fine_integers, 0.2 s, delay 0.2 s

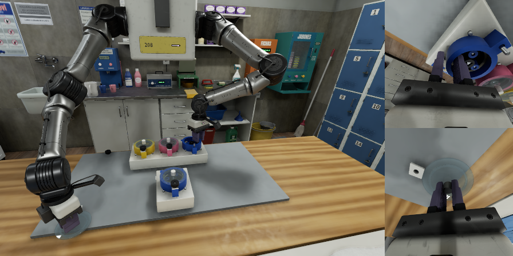R 592 -309 35, 0 0 -100, 70 72 0, 14. L 255 142 98, 0 0 -100, 50 -87 0, 21. Base. Camera 1000 -38 504, -89 18 -42, 19 98 2
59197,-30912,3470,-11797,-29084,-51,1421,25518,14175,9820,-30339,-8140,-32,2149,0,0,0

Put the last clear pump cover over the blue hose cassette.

59114,-30617,4972,-11546,-29189,-51,0,25580,14346,11167,-30263,-8412,-22,2155,0,11,-1
